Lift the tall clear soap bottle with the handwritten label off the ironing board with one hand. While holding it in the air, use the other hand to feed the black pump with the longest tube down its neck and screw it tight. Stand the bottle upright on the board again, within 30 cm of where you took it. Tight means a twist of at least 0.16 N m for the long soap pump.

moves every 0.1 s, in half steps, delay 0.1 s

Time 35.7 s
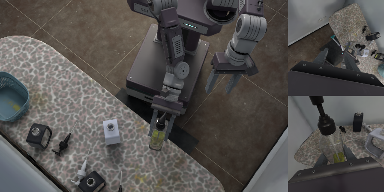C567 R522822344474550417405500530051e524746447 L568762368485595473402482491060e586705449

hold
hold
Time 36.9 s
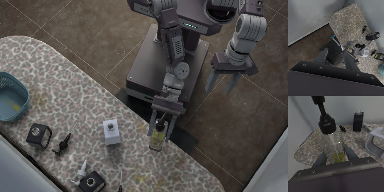C567 R523822344474550417405500530074e524747447 L568762368485595473402482491060e586705449

hold
R498498504
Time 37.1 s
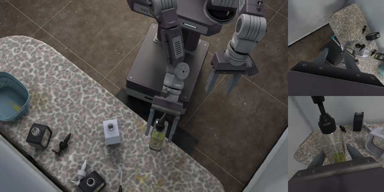C567 R523822344474550417405500530078e524747447 L568762368485595473402482491060e586705449

R499496506
R503488517
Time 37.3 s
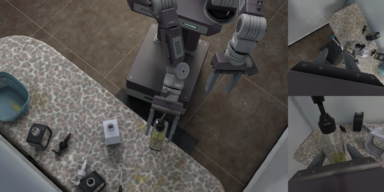C567 R523822344474550417405500530078e524747447 L568762368485595473402482491060e586705449

R508478530
R514466548
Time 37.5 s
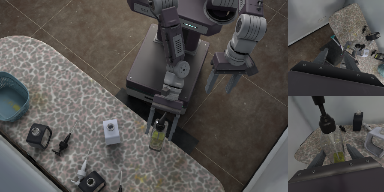C567 R523821346474550417404500530078e524746448 L568762368485595473402482491060e586705449

R517458560
R519454565
